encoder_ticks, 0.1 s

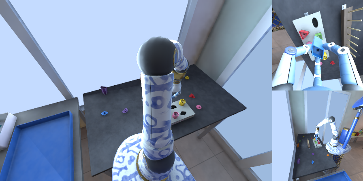R joints 4 22 -51 118 22 51 -16, 319 -283 215, 0 1 -100, 62 -78 0, 31, tips 0 -23 146, 21 12 146, -20 11 145. Torso joints 580. Base. Camera 9 116 802, 59 -30 -75, -45 -89 0
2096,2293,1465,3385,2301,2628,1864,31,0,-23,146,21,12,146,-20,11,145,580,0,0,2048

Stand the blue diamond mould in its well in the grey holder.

2197,2352,1451,3354,2358,2633,1802,17,0,-13,142,6,3,139,-7,4,139,581,0,0,2048
